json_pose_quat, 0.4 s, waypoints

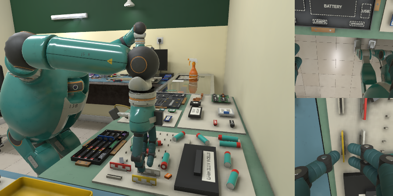R 627 -442 61, -1 0 -100, 0 100 0, 11, tips 0 -15 145, 12 14 146, -12 14 146. L 367 313 203, 0 0 -100, 0 -100 0, 126, tips 0 75 145, 12 -74 147, -12 -74 147. Base. Camera 767 -859 327, -29 93 -24, 96 29 -2
{"right": {"position": [0.627, -0.442, 0.061], "rotation": [0.003, 0.000, -1.000, 0.002], "gripper": 0.011, "thumb": [0.000, -0.015, 0.145], "index": [0.012, 0.014, 0.146], "middle": [-0.012, 0.014, 0.146]}, "left": {"position": [0.367, 0.313, 0.203], "rotation": [0.000, 1.000, 0.000, 0.000], "gripper": 0.126, "thumb": [0.000, 0.075, 0.145], "index": [0.012, -0.074, 0.147], "middle": [-0.012, -0.074, 0.147]}, "base": [0.000, 0.000, 0.000]}

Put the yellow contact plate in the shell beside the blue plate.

{"right": {"position": [0.628, -0.444, 0.032], "rotation": [0.004, -0.004, -1.000, 0.002], "thumb": [0.000, -0.014, 0.145], "index": [0.012, 0.013, 0.146], "middle": [-0.012, 0.013, 0.146]}}
